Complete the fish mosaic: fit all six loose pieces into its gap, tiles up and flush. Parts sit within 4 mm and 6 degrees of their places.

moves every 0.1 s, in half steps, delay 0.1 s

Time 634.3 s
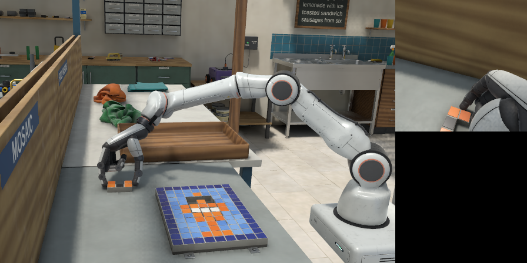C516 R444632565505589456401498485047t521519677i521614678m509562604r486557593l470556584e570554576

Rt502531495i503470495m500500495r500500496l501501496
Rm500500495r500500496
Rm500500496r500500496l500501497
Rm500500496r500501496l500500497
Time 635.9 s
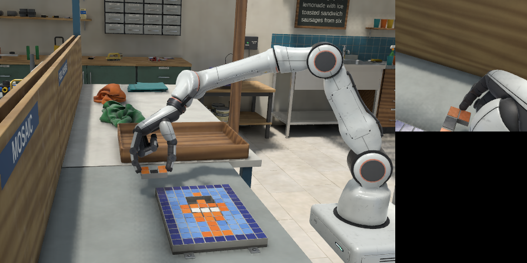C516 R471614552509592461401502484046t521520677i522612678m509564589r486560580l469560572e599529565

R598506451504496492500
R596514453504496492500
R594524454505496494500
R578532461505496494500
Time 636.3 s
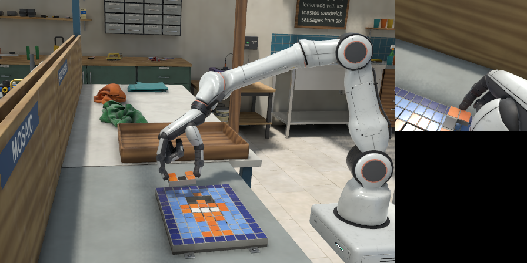C516 R495615540512593464402506482046t521520677i522612678m509564589r486560580l469560572e616522560

R549534476
R520526492503498495500
R506512498
R502502499
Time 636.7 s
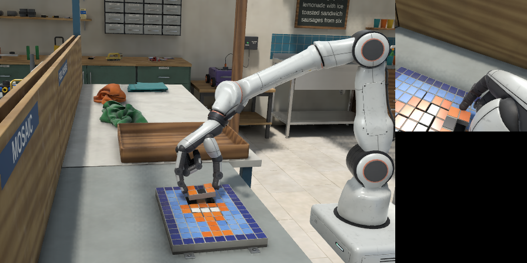C516 R507622535515593467402509481046t521520677i522612678m509564589r486560580l469560572e624520558

hold
hold
R501502502498500501500
R499506504
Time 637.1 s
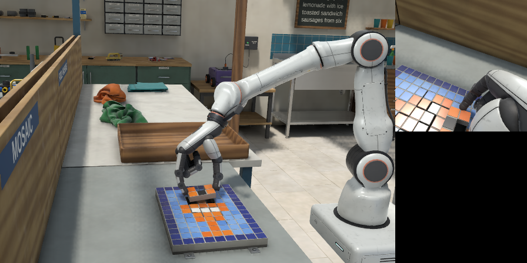C516 R507622535516593467402510480046t521520677i522612678m509564589r486560580l469560572e623520558

R499510504
R501510502501500502500
R502506499t503531495r499501499
R501502496
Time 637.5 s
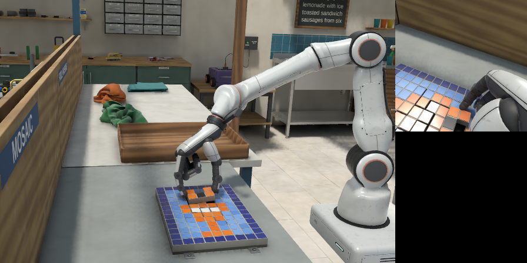C516 R506625535515593467402509480046t521520677i522612678m509564589r486560580l469560572e622520559

R498500492
R497500490
R501502496497500503500
R505506503491500505500
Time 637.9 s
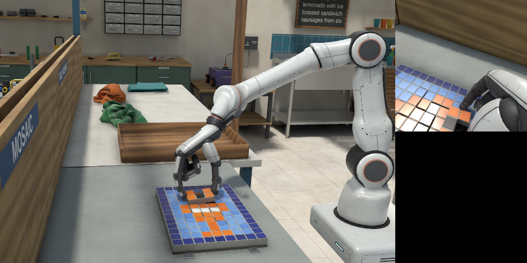C516 R506625534515593467402509480046t521520677i522612678m509564589r485561579l469560572e622520558

R506508506487500506500
R506510506488500508500
R506512506490500507500
R504512507490500507500
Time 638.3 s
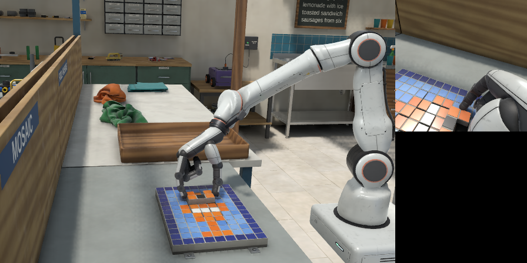C516 R506626534510591459402502480046t522520677i522612678m509564589r485561579l469560572e623520559

hold
R503510501
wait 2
R502500499
R502492499
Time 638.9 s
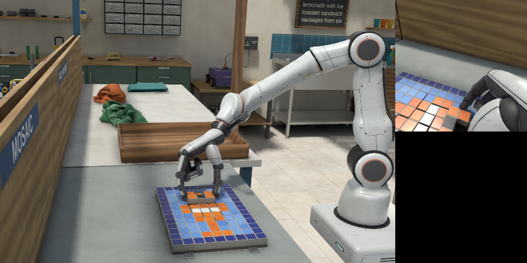C516 R506626535507589456402498480046t524520677i522612678m509564589r485561579l469560572e622520560

R502488499507498496500
R501484502514498491500
R497482503517496488500
R497484505515496489500
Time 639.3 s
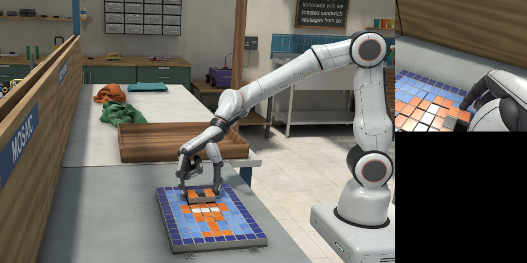C516 R507624535511591461402503479046t522520677i522612678m509564589r485561579l469560572e623520559

R499490503511498495500
hold
hold
R502500499501502502500
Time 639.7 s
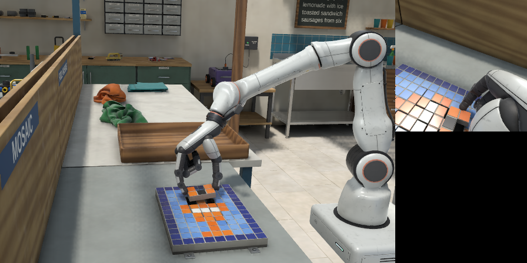C516 R506622536516593468403509478046t522520677i522612678m509564589r485561579l469560572e623520559

R501502497503502503500
R501506497503502503500
R502510499
R502508499
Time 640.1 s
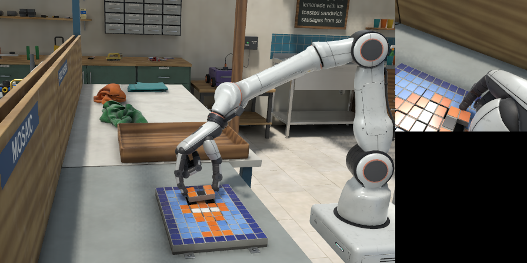C516 R506623535514594469402508480046t522520677i522612678m509564589r485561579l469560572e624520558

R499504496
R498500492t501531494r500501500
R497500490
R501502496497500503500
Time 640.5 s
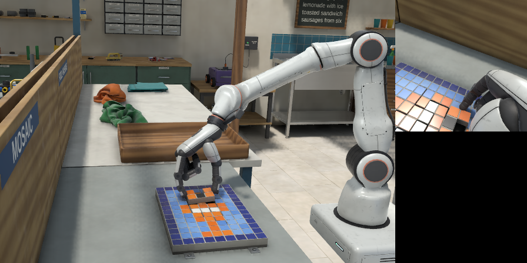C516 R506625534514594469402508480046t522520677i522612678m509564589r485561579l469560572e623520558

R503504503491500505500
R504506507488500508500
R506508506488500508500
R506510506490500507500
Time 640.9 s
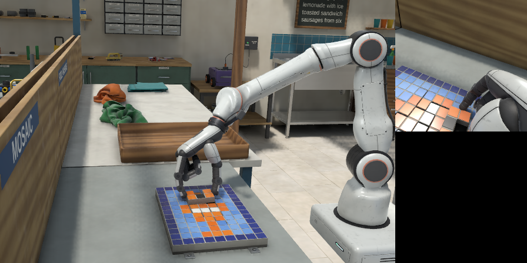C516 R506625534511593465402504479046t522520677i522612678m509564589r486561579l469560572e623520559

R504512507490500507500
R504510505
hold
hold
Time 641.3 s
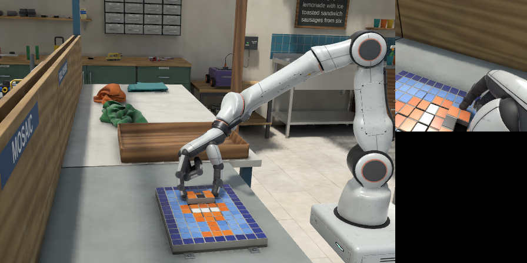C516 R506626535506591458402497479046t523520677i522612678m509564589r486561579l469560572e623520559

R503500501
R503492501501500502500
R505482503506500513500
R508476506509500522500
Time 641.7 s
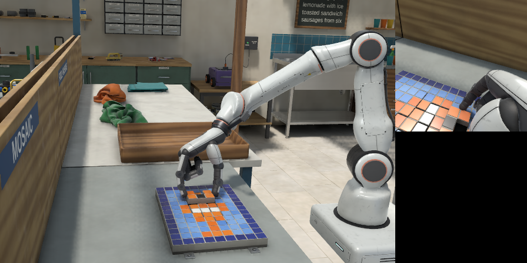C516 R506625535506591458402497479046t522521677i522612678m509564589r486561579l469560572e624520559

R508482504507500517500
hold
hold
R501498502500500500500
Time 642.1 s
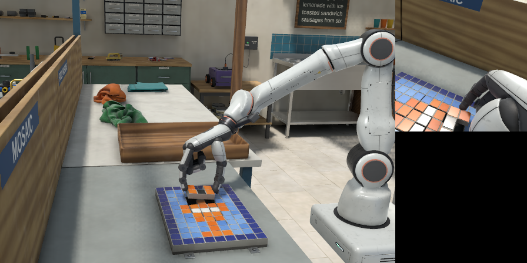C516 R507622536496593463403487479046t522521677i522613678m509564589r486561579l469560572e631519558

R503500501
R502508499502502499500
R501516497501502497500
R503512495501502497500
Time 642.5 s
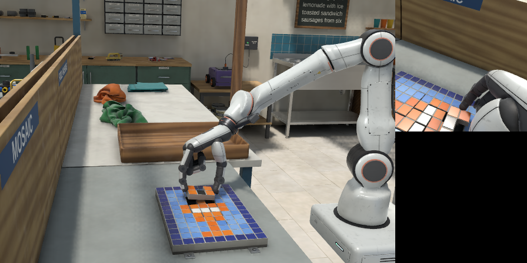C516 R507623536496593463403488479046t522521677i522613678m509564589r486561579l469560572e631519558

R503504497
R506500494
R508500493
R505502496497500497500
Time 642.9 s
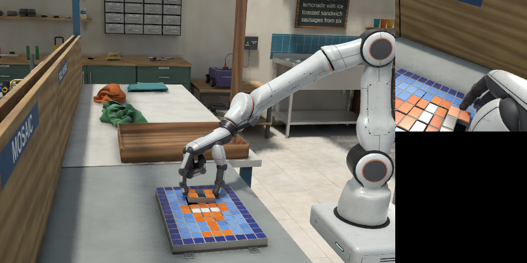C516 R508625535497593464403489480046t522521677i522613678m509564589r486561579l469560572e630519558

R501506502495500491500
R495510506493500490500
R495510506493500490500
R497512505492500488500
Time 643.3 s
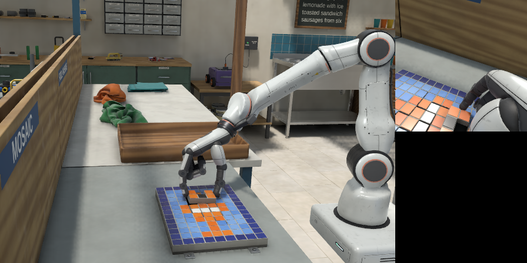C516 R508625535501592461402493481046t522521676i522613678m509564589r486561579l469560572e628520559

R497514505495500489500
R499512503496500493500
hold
hold
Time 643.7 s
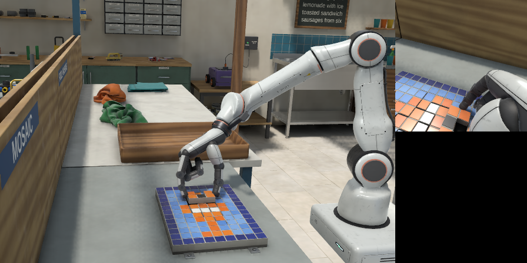C516 R507626535508589456402499481046t523521676i522613678m509564589r486561579l469560572e623520560

R502502499
R502494499
R503490501495498504500
R503488503486498509500
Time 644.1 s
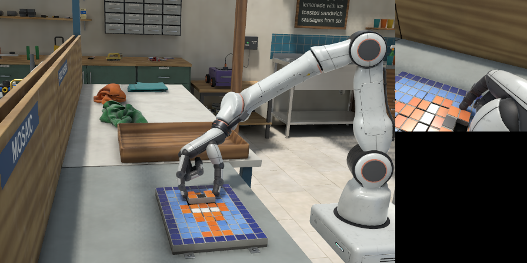C516 R507626535508589456402499481046t522521676i522613678m509564589r486561579l469560572e623520560

R504488505483498512500
R501488504485498511500
R501492504489500505500
hold
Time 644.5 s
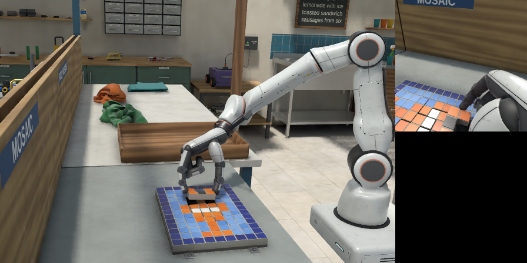C516 R507623535503585448403491480046t522521676i522613678m509564589r486561579l469560572e623520561

hold
hold
R502508499501502502500
R504516499501504504500
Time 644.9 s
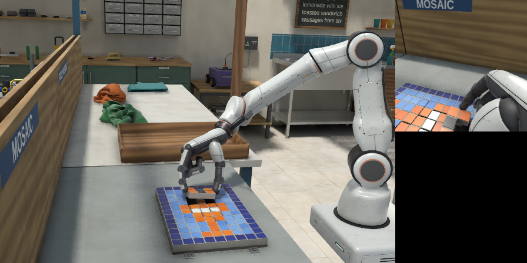C516 R507623535502584445403489480046t522521676i522613678m509564589r486561579l469560572e623520561

R504512501499504504500
R503502503
R504498507
R507500508502500499500
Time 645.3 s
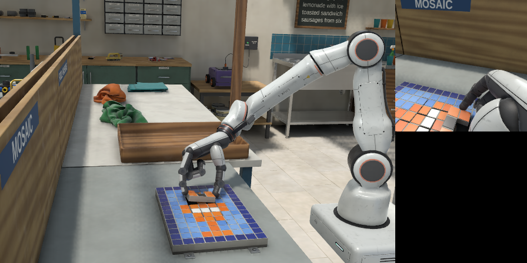C516 R507625536499583445402487482046t522521676i522613678m509564589r486561579l469560572e623520561

R503502503505500496500
R501504497508500493500
R501504496510500493500
R498504494512500492500
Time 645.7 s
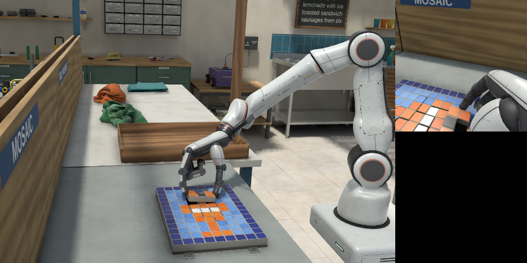C516 R508625536500585447402489482046t522522676i522613678m509564589r486561579l469560572e623520561

R498506494512498492500
R499510496511500495500
R501510496507500496500
hold
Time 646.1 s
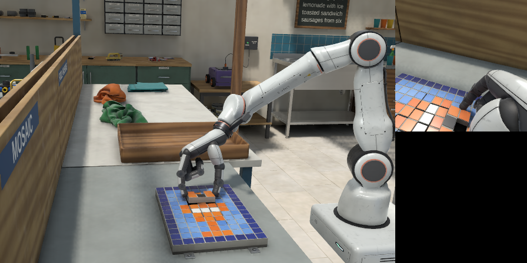C516 R507626536505589454402496482046t523521676i522613678m509564589r486561579l469560572e623520560

hold
Rt500529495
hold
R504502499
R504494499
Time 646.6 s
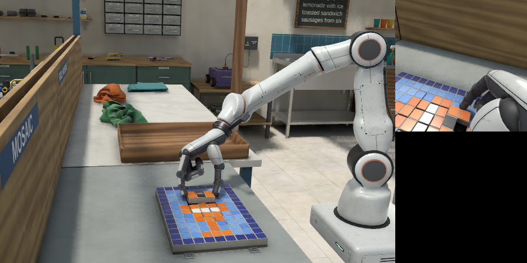C516 R507626536506589455402497481046t522521676i522613678m509564589r486561579l469560572e623520560

R502490499498500492500
R498486501493498485500
R497488503490498482500
R497490503491498484500
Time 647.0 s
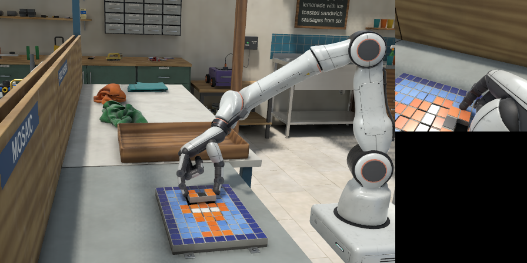C516 R507624535511588454402503481046t521521676i522613678m509564589r486561579l469560572e622521560

R501492502493498490500
hold
R502498499500500500500
R500498500
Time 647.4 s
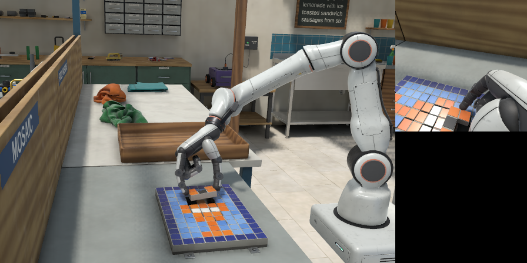C516 R507623535519584449403510479046t521521676i522613678m509564589r486561579l469560572e618521561

hold
R500500500500502500500
R499504498
R499508498
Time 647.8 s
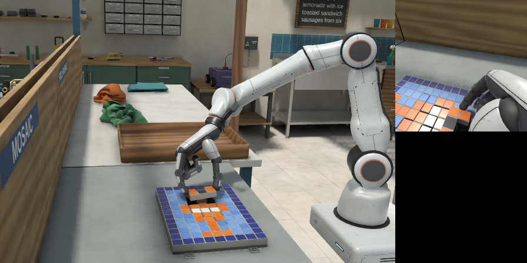C516 R507623535519584450403510480046t521521676i522613678m509564589r486561579l469560572e618521561

R500512500
R500508500
R499502503
R495498504
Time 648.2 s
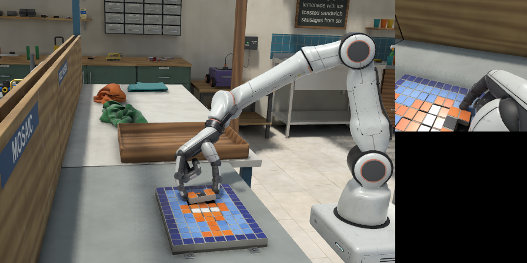C516 R507625535519584450402510480046t521521676i522613678m509564589r486561579l469560572e617522561

R495498506
R499500503504502505500
R504502499507502508500
R505502496507500510500
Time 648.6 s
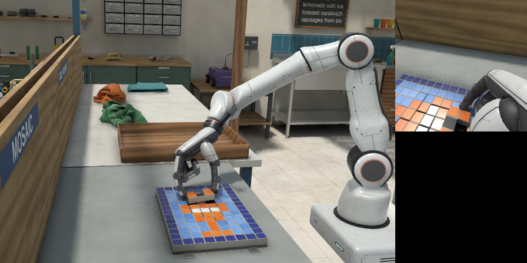C516 R506625536518584450402509480046t521521676i522613678m509564589r486561579l469560572e617522561

R505504496508498512500t502530495i502470494
R507506496508500512500
R507508496507500510500
R506510498504500507500
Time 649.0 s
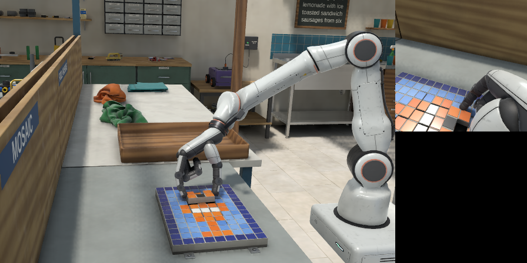C516 R506626535510589455402502481046t522520677i521612678m509564589r486561579l469560572e621521560

hold
hold
R502504499
R504502499t500523497i502478497
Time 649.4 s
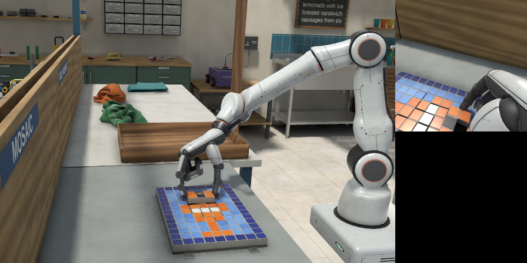C516 R507626535507590456402498481046t522520677i521612678m509564589r486561579l469560572e623520560

Rt500508499i501492499
R502502499t500499500i500501500
Rt500498500
Rt500498500i500501500
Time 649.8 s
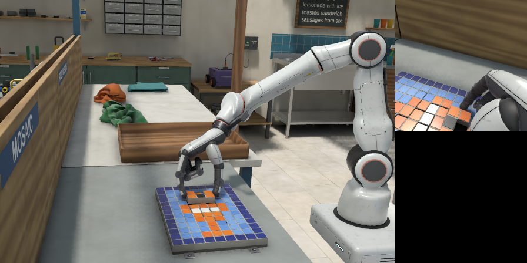C516 R507626535507590457402499481049t522518677i521614678m509564589r486561579l469560572e623520560

Rt500498500i500502500
Rt500495500i500505500m500499502r500499502l500499502
Rt499490500i500510500m500499508
Rt499492500i500508500m500497510r500497508l501497507
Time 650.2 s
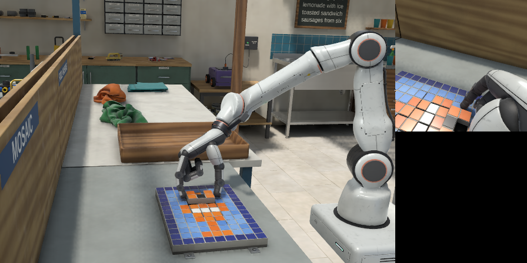C516 R507626535507590457402499481055t522514677i521618678m509563591r486560581l468559573e623520560

Rt499496500m500499510r500498505l502496506
Rm500500507r500496506l501498507
Rm500501505r500498505l501500505
hold
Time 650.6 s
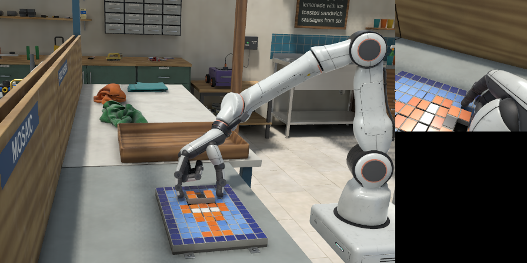C516 R507626535507590457402499481063t521508677i521625678m509562603r486556588l469555581e623520560

Rr500500503l501500503
Rm500500501r500501502
Rr500501502
hold
R502494499
R502474499
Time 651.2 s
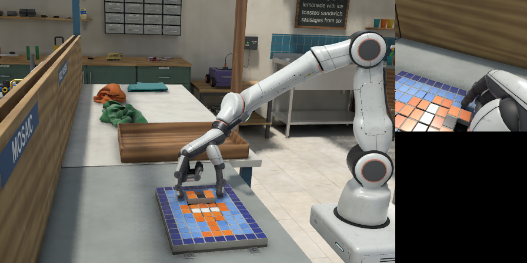C516 R507626535507590457402499481064t521508677i521625678m509562605r486557593l470556585e623520560

R506456498501498497500
R531464492502494487500
R550484486504490478500
R539504490503492482500
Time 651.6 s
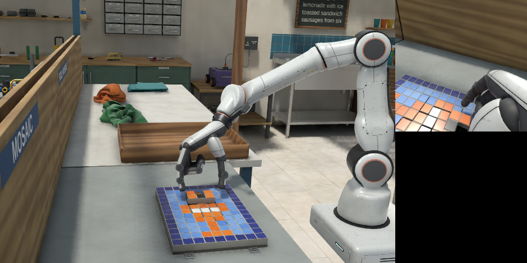C516 R510620534512590457402503479064t521508677i521625678m509562605r486557593l470556585e627520559

R514514498
R503524501
R503530501
R503528501i499498500
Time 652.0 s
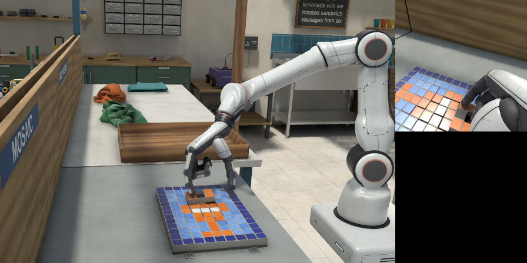C516 R515622533520589459403510476064t521508677i522626678m509562605r486557593l470556585e627520559

Ri499496500
R505496503i498495500
R507476502501500496500i498494500
R505476503i498493501
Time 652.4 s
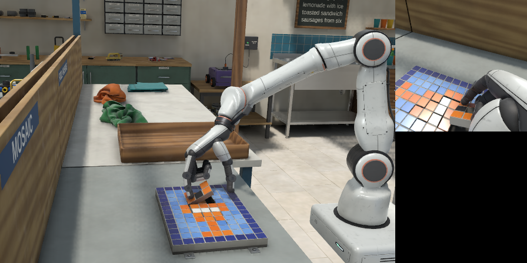C516 R515623533519589459403509476065t521508677i522628678m509562605r486557593l470556585e626520559

R503488501i500498501
R500498500i500501500
Ri501502500
hold
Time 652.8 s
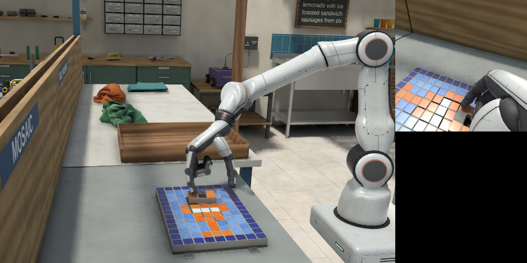C516 R515620533520589459404510476062t521508677i521622678m509562605r486557593l470556585e627520559

hold
R504476501
R509452501t500497500i500504500
R516428505t500491500i500510500
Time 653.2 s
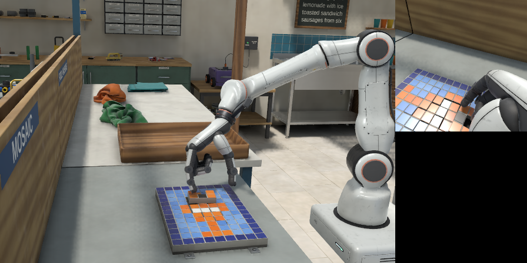C516 R515618533520589459404511476063t521508677i521624678m509562605r486557593l470556585e628520559

R525418507t500486500i500514500
R532410507t501488501i500511500
R535412506t501486499i501511499
R531428505t500490498i500509498
